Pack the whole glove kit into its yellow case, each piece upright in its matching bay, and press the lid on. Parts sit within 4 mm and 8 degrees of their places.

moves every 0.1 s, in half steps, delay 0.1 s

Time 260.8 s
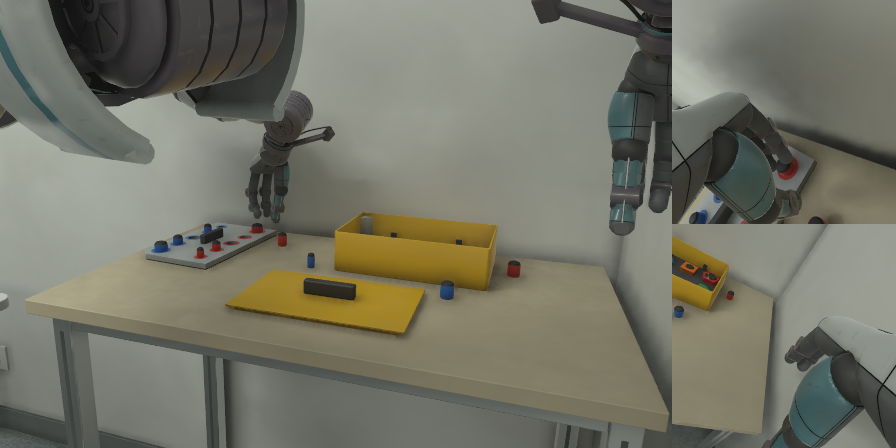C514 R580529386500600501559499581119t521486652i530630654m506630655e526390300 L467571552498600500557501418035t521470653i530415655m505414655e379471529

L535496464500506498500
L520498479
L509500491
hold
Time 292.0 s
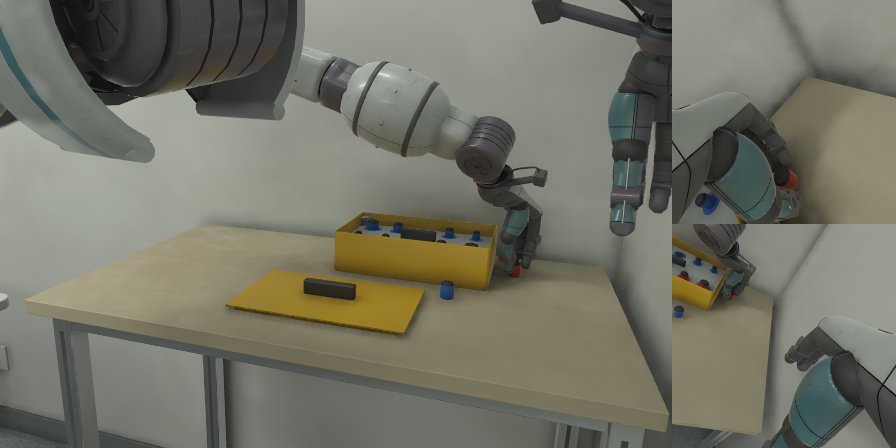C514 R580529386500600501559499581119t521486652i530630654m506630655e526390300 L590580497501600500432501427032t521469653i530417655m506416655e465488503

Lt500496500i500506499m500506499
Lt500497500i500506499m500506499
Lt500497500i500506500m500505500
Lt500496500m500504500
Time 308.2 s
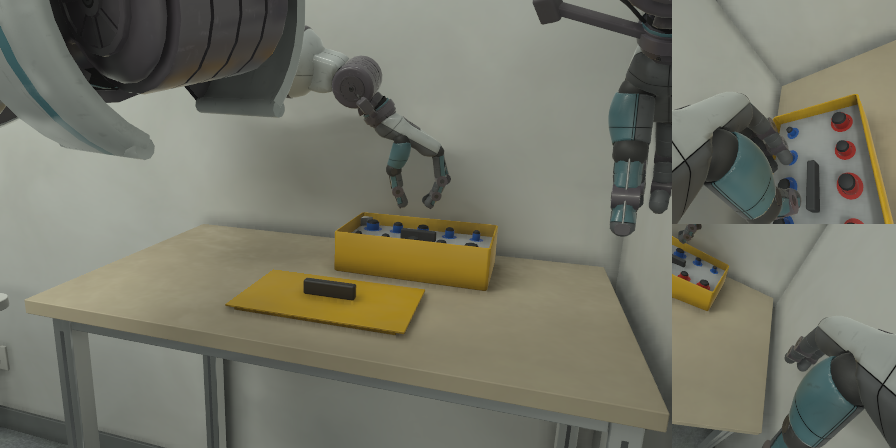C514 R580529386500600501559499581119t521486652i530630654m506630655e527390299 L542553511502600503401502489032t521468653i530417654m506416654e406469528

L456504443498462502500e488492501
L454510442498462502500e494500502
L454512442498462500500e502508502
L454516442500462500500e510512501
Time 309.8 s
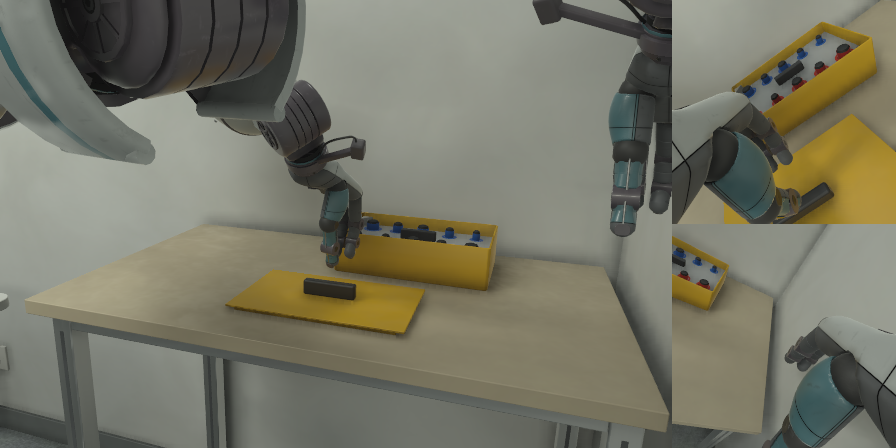C514 R580529386500600501559499581119t521486652i530630654m506630655e526390301 L504568465502600500462500407032t521468653i530417654m506416654e423483525

L493510487500492502500
hold
L500502500500500502500
hold
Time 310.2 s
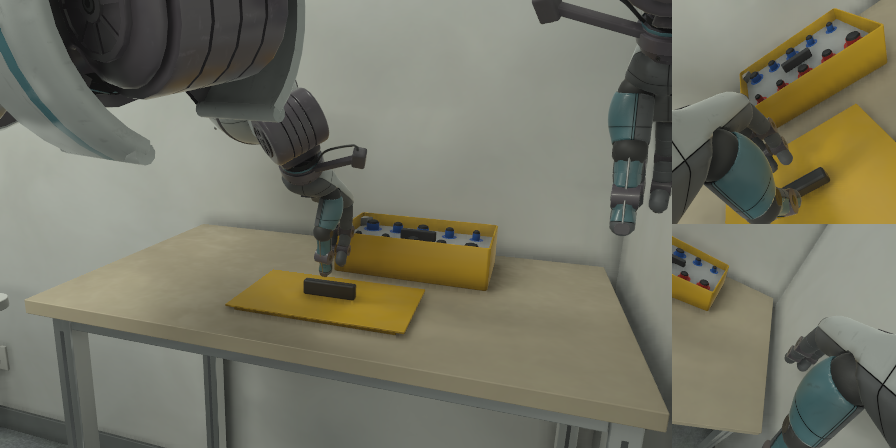C514 R580529386500600501559499581119t521486652i530630654m506630655e526390300 L502570462501600500469501405032t521468653i530417654m506416654e427486524

L500502500t500499500m500501500
L500512500t500497499m501500500
L500526500t500492499i499503500m500501500
L498538502t500499500i499499500m500499500e502520498
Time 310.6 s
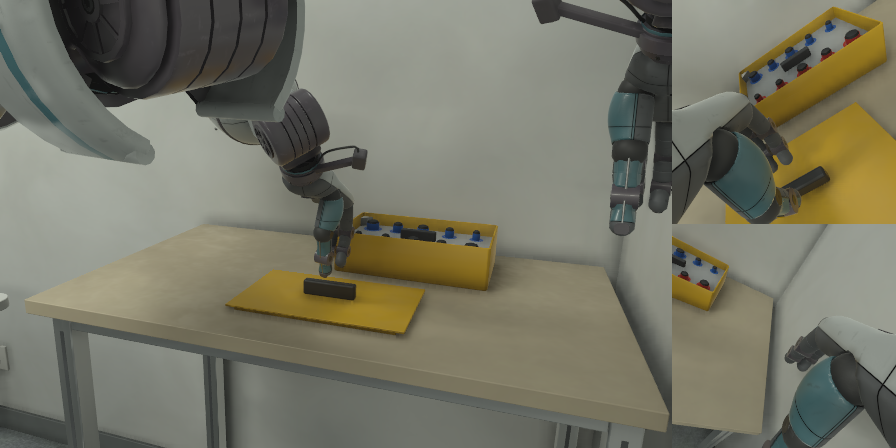C514 R580529386500600501559499581119t521486652i530630654m506630655e526390300 L502571462501600500469500405030t521467653i530417654m506416654e427486524

L498542500t500496500i500502500m500501500e502522500
L500536500t500504501i500499501e502520500
L498530500e502516500
L500516500500502500500e500508500
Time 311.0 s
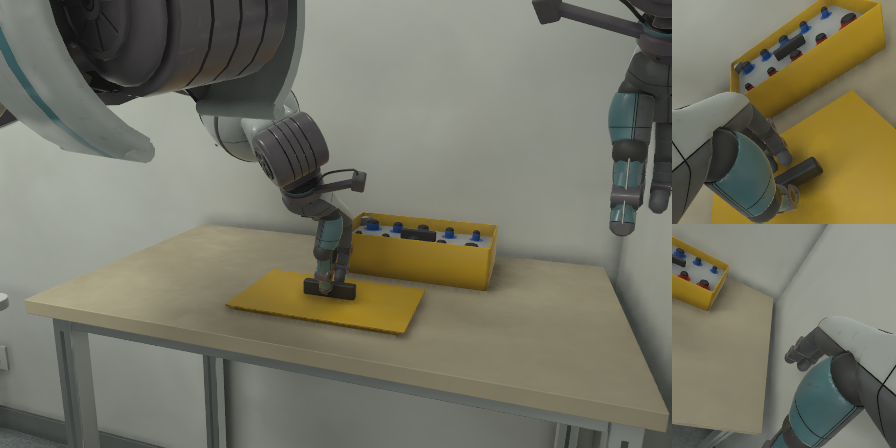C514 R580529386500600501559499581119t521486652i530630654m506630655e526390300 L502579462500600500469500405026t521463653i530418655m506417654e428491524

Li500500499
hold
hold
Lt500498500i500501501
Lt500494500i500503501m500504501
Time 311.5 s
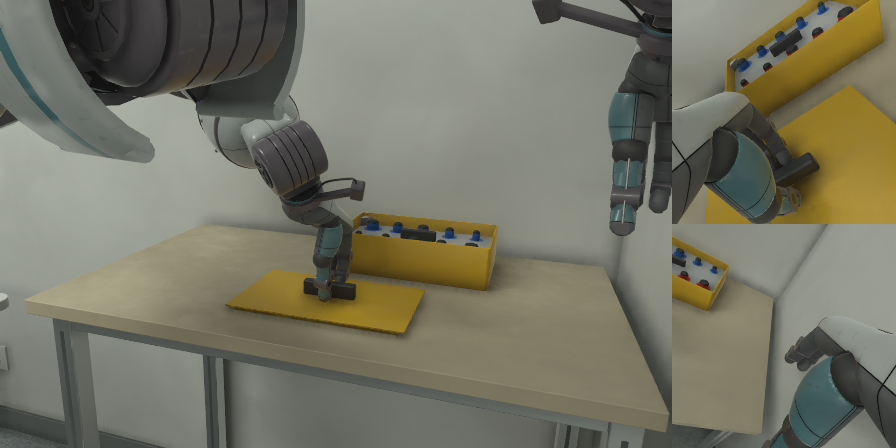C514 R580529386500600501559499581119t521486652i530630654m506630655e526390300 L502581462500600500468500405029t521467653i530417654m506417654e428492524

Li500505500
Lt500495500i500507499m500505500
Lt500495500i500507500m500506500
Lt500495500i500505500m500506500
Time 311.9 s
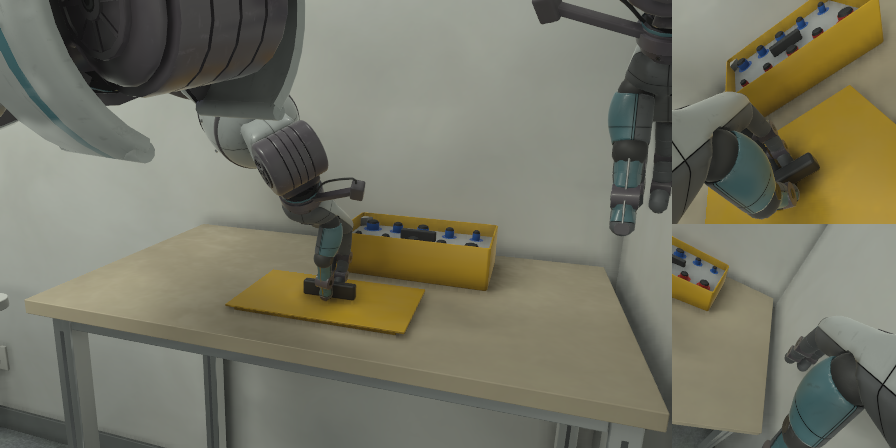C514 R580529386500600501559499581119t521486652i530630654m506630655e526390300 L502581462500600500468500405017t522460653i530423654m506422655e428492524

Lt500495500i500502500m500505500
Lt500495499i500505499m500502499
Lt501484494i500512496m500505497
Lt503473489i500518493m500509495
L500498500t503470488i499520492m500510496
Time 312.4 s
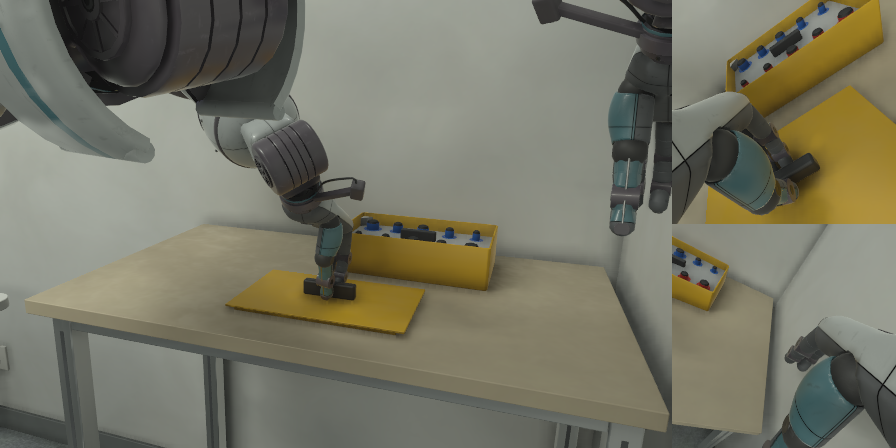C514 R580529386500600501559499581119t521486652i530630654m506630655e526390300 L502580462500600500468500405012t522458654i530426655m506425655e428492524

L500488500t503470488i499520492m500510496
L500476500
L500460500
L500446502e494464502
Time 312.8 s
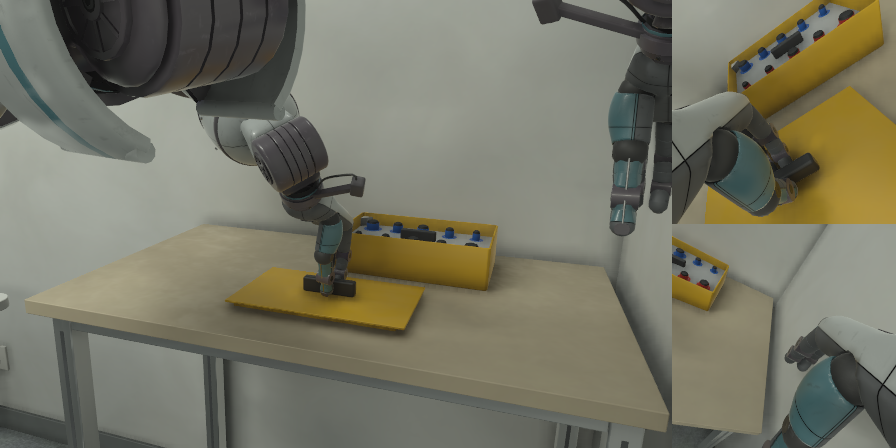C514 R580529386500600501559499581119t521486652i530630654m506630655e526390300 L502578462501600500468500405010t521457653i530427655m505426654e427491524

L506428506e492452501
L513416515e486440503
L528420530e482442503
L543428545e480448503
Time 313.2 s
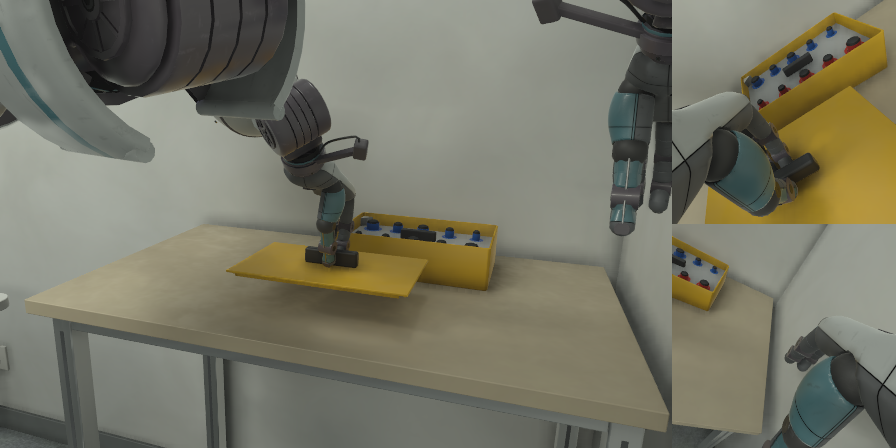C514 R580529386500600501559499581119t521486652i530630654m506630655e526390300 L503565464501600500468500405010t521457653i530427655m505426654e425482525

L558442562e482460503
Re498500502 L567456573500502500500e486470501
L572470580e490482501
L576476582e502488496
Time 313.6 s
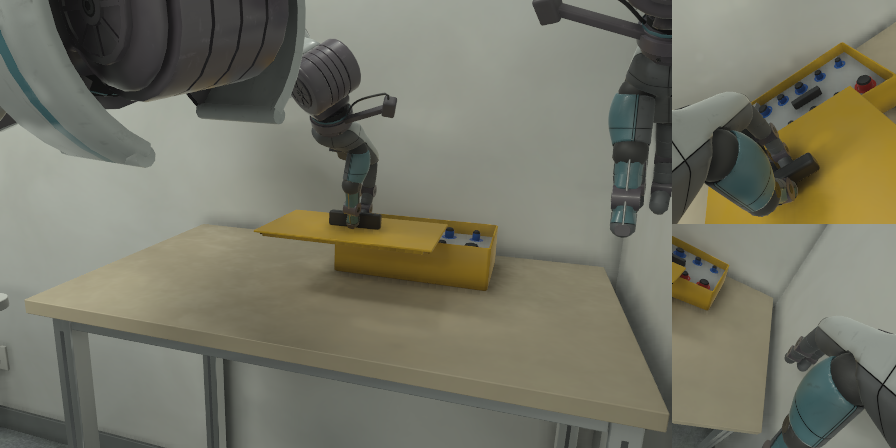C514 R580529386500600501559499581119t521486652i530630654m506630655e526390301 L512553473500600500468500405010t521457653i530427655m505426654e422473525

L576494580500502500500e506498498
L576502580e516504495
L574512580e520514496
L570518579502502498500e522518496
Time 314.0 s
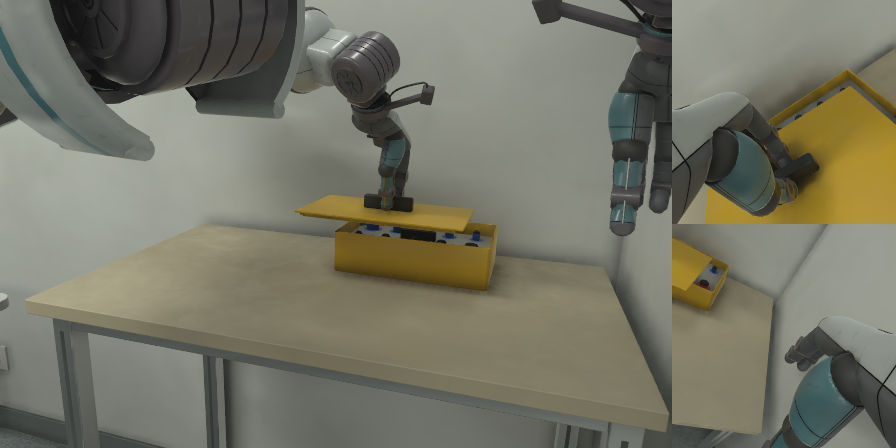C514 R580529386500600501559499581119t521486652i530630654m506630655e526390300 L530550492499600499466499406010t521457653i530427655m505426654e423472524

Re500500500 L563522569e522518496
L550526554e520522496
L536524535e512514497
L519528519
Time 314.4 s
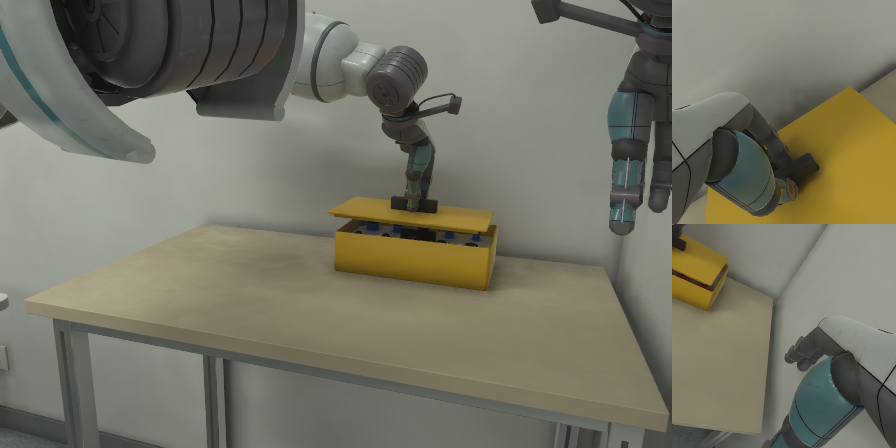C514 R580529387500600501559499581119t521486652i530630654m506630655e526390300 L543554507499600500466499406010t521457653i530427655m505426654e428475523

L510516507
hold
hold
hold
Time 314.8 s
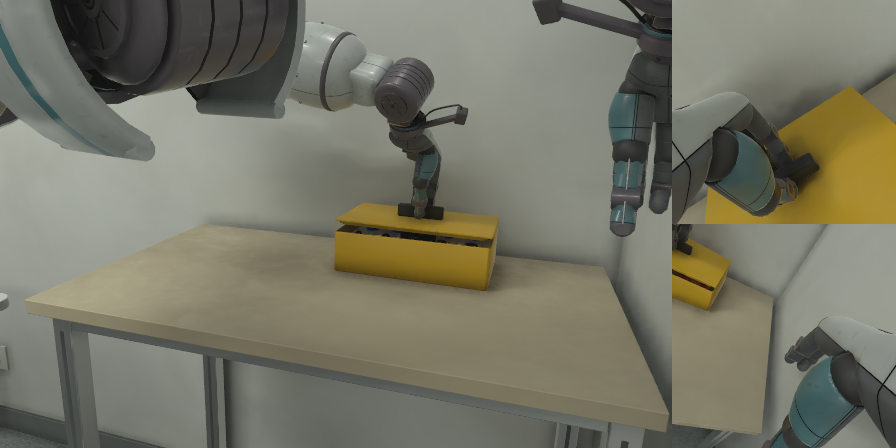C514 R580529386500600501559499581119t521486652i530630654m506630655e527390300 L546558510499600500466500406010t521457653i530427655m505426654e430478523

hold
hold
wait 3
L498506498500502498500
L498512498502502496500
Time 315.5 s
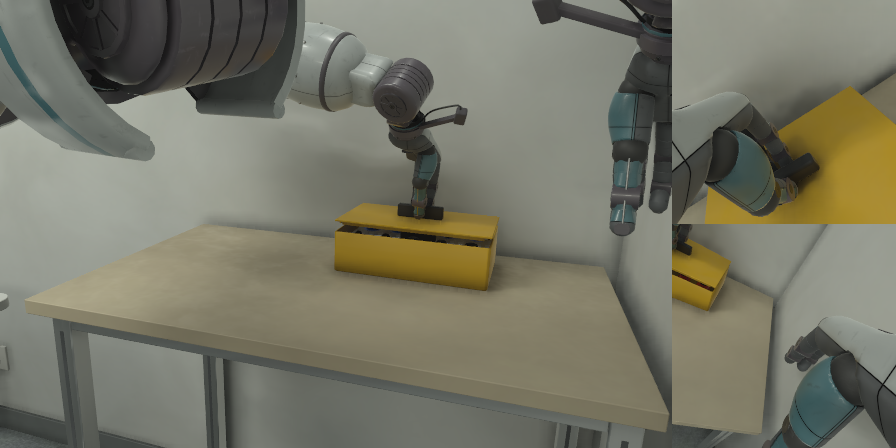C514 R580529386500600501559499581119t521486652i530630654m506630655e527390300 L545558510500600500466500406010t521457653i530427655m505426654e430478523

L498514500
L498512500
L498510500
L500508500
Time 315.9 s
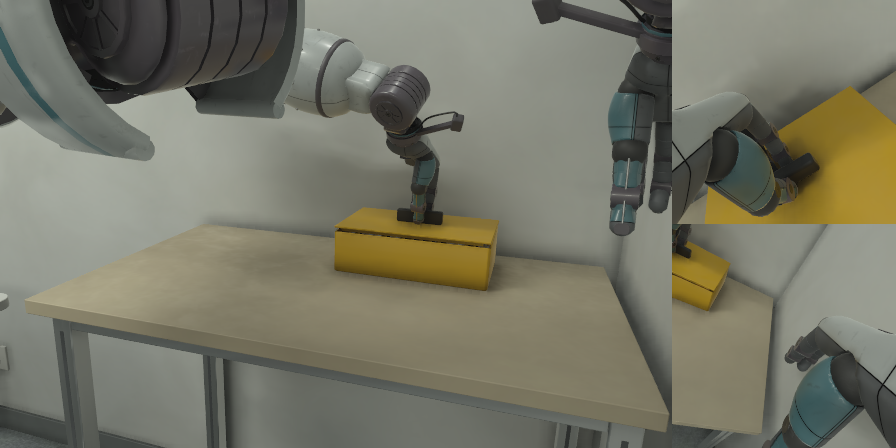C514 R580529386500600501559499581119t521486652i530630654m506630655e527390300 L545561509501600501465502406010t521457653i530427655m505426654e429480523

L500504498
hold
hold
L500508500
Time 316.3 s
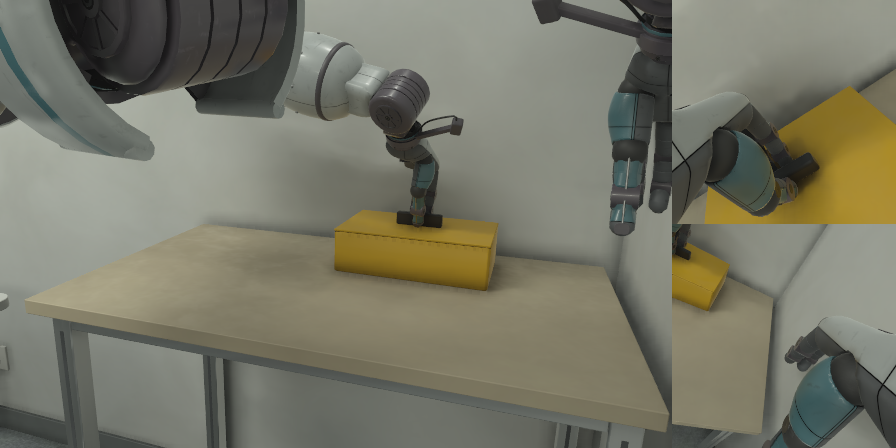C514 R580529386500600501559499581119t521486652i530630654m506630655e527390300 L545562509501600501465502406010t521457653i530427655m505426654e429480523

L500516500
L500524498e506508498
L500532500
L500540500
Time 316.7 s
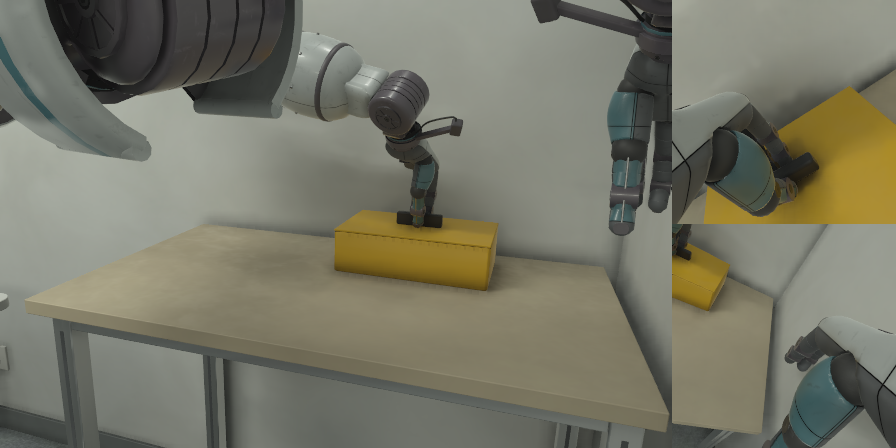C514 R579529386500600501559499581119t521486652i530630654m506630655e527390300 L545562509502600502465502406010t521456653i530427655m505426654e429481523

L500546500
hold
hold
hold
L500532500
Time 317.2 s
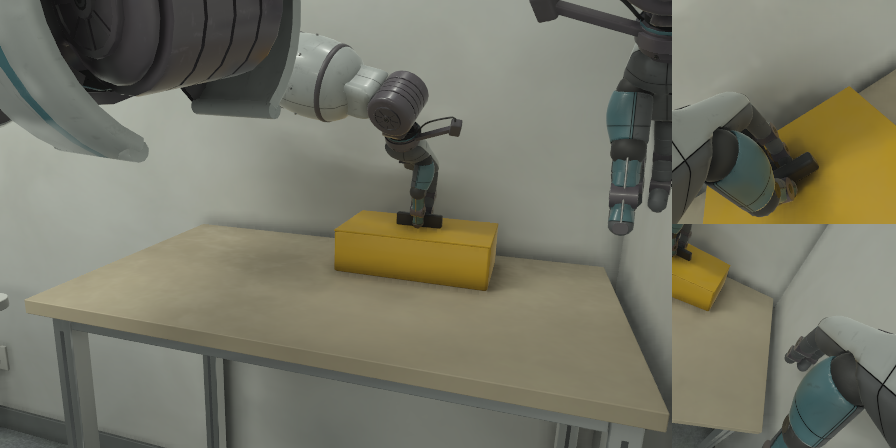C514 R579528386500600501559499581119t521486652i530630654m506630655e526390300 L545562509502600501465502406010t521456653i530426655m505426654e429481523

L500520500
L500508498
L500496498e504492498
Le502490498
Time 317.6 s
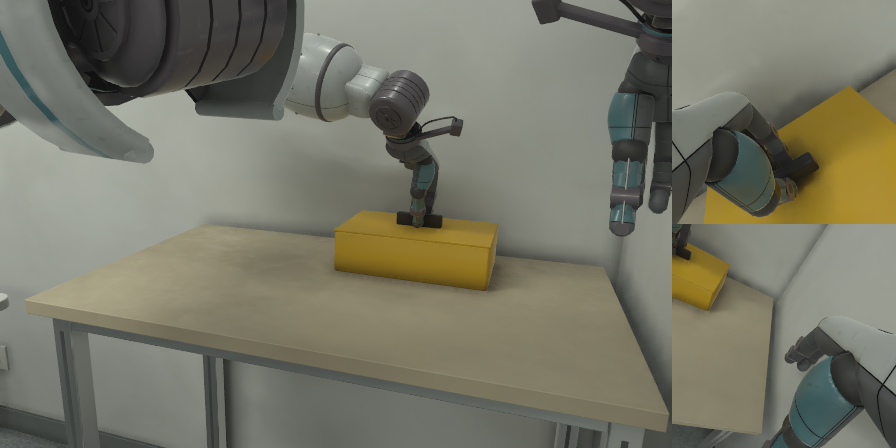C514 R579529386500600501559499581119t521486652i530630654m506630655e526390300 L545562509502600501465502406010t521456653i530426655m505426654e429481523

L500496498
hold
hold
Lt503478492i500516494m501508496
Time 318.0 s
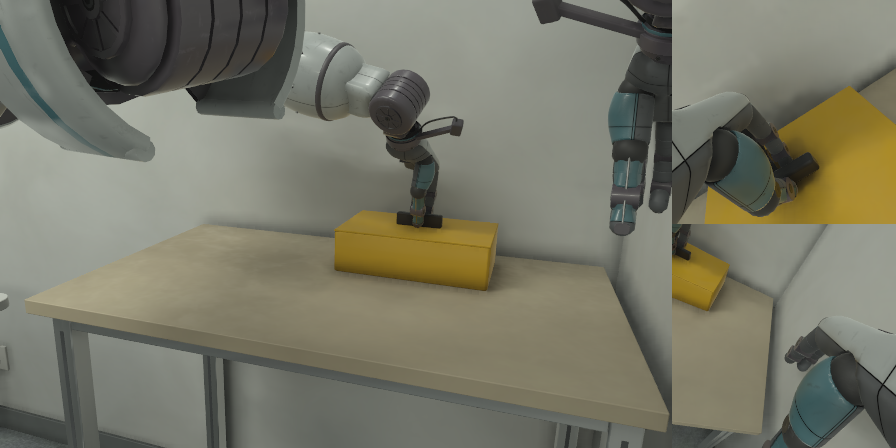C514 R580529386500600501559499581119t521486652i530630654m506630655e526390300 L545562509501600501465502406010t521456653i530426655m505426654e429480523

Lt501492498i500505498m500503499
Lt500501500i500499500m500499500
hold
Lm500499500
Lt500501500i500500499
L500500500t500503500i500498500m500498500
Lt500508500i500494500m500494499
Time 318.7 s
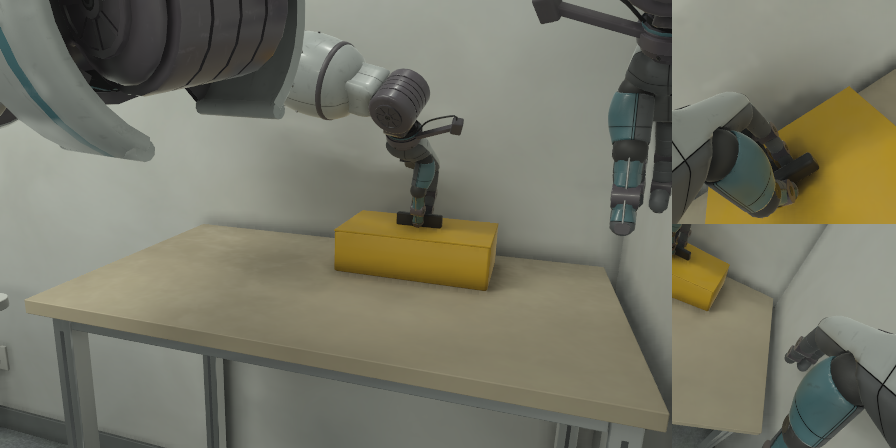C514 R580529386500600501559499581119t521486652i530630654m506630655e526390300 L545562509501600501465502406014t521458653i530424655m505423655e429480523

Lt500510500i500491500m500491499
Lt500509500i500491500m501492500
Li500495500
hold
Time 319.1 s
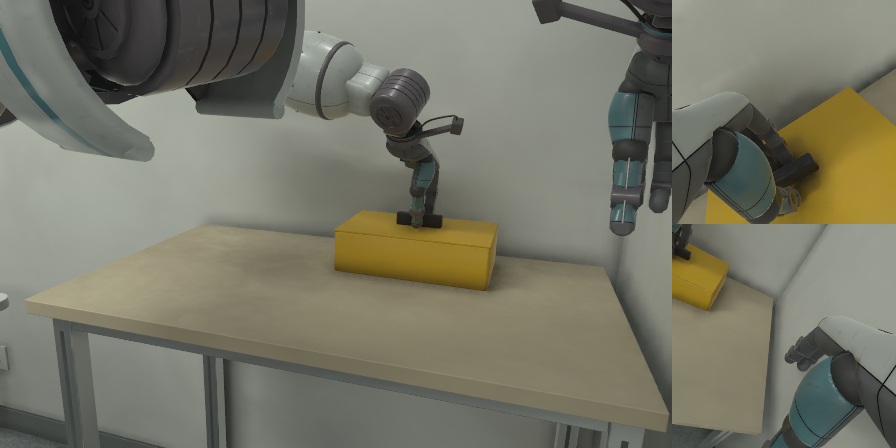C514 R580529386500600501559499581119t521486652i530630654m506630655e526390300 L545561509501600501465502406033t521468653i530415655m505415654e429480523

hold
hold
L500498500
L500490500
L500478500
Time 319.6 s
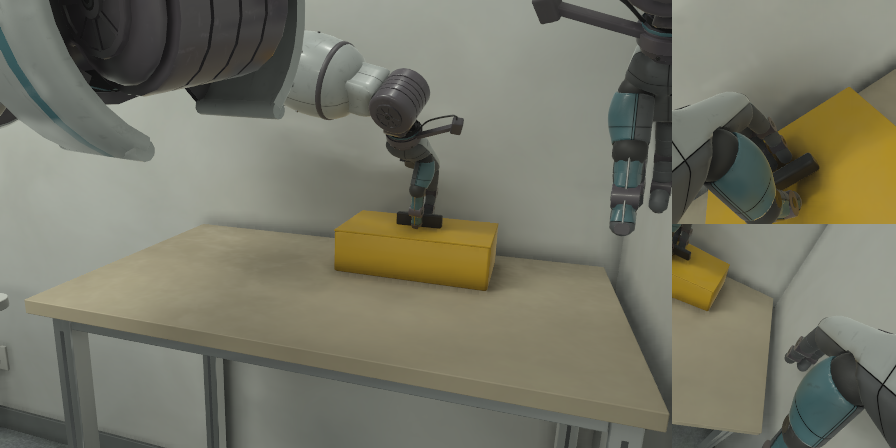C514 R580529386500600501559499581119t521486652i530630654m506630655e526390300 L545561509501600501465502406037t521470653i530413655m506413655e429480523

L500464500
L498450498e494468500
L491434489e490458499
L481422481e484458501
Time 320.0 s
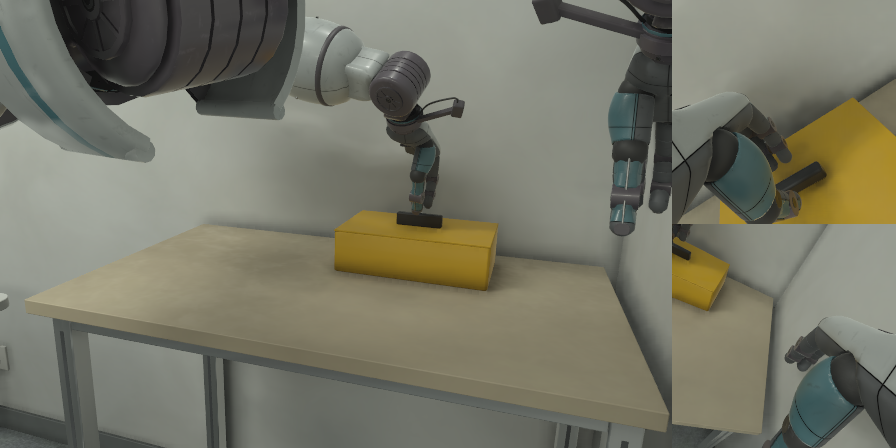C514 R580529386500600501559499581119t521486652i530630654m506630655e526390300 L545555509501600501465502406037t521470653i530413655m506413655e428476523

Re500500500 L469422464e478456500
L457430453e478458498
L458440451e478464500
L461460453e486474499
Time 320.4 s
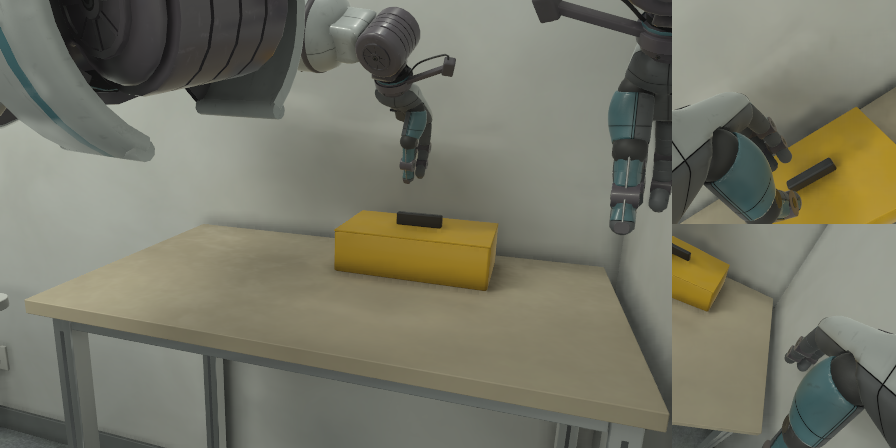C514 R580529386500600501559499581119t521486652i530630654m506630655e526390300 L538537501502600502465502406037t521470653i530413655m506413655e424467523

L470472466e492480497
L482480477
L489494487
hold
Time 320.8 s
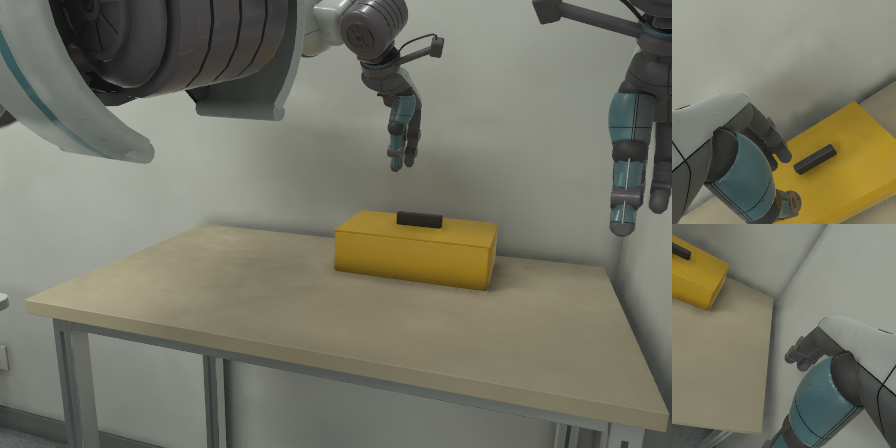C514 R580529386500600501559499581119t521486652i530630654m506630655e526390300 L533532495502600502465502406037t521470653i530413655m506413655e421463523

L500500500
hold
hold
hold
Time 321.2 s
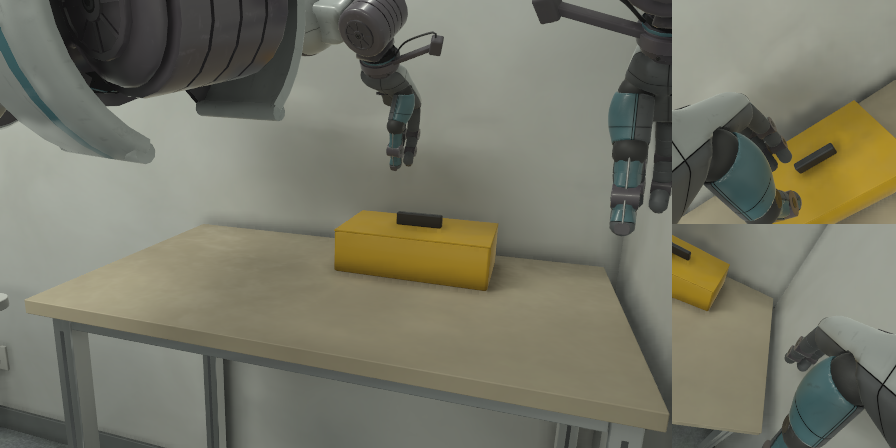C514 R580529386500600501559499581119t521486652i530630654m506630655e526390300 L532531494501600501465502406037t521470653i530413655m506413655e421462523

hold
hold
hold
hold
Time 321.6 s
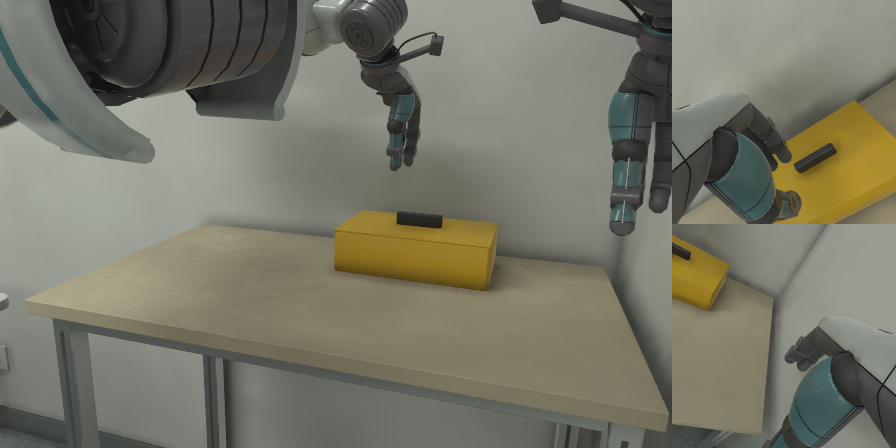C514 R580529386500600501559499581119t521486652i530630654m506630655e526390300 L532531494501600501465502406037t521470653i530413655m506413655e421462523

hold
hold
hold
hold
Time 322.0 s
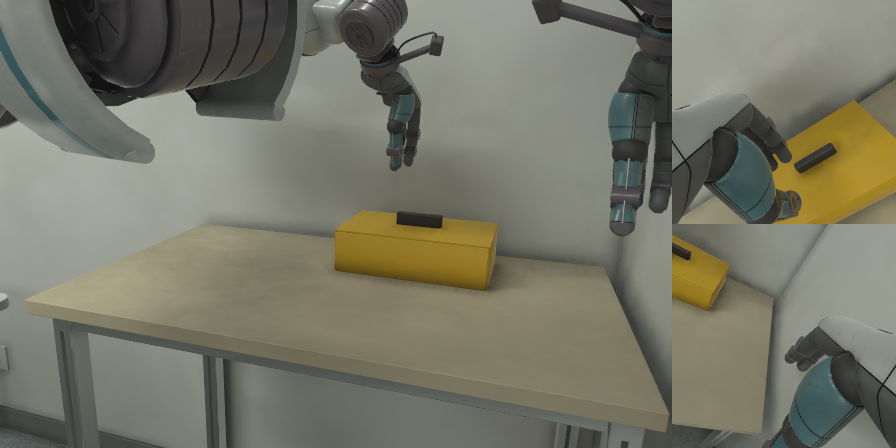C514 R580529386500600501559499581119t521486652i530630654m506630655e526390300 L532531494501600501465502406037t521470653i530413655m506413655e421462523

done
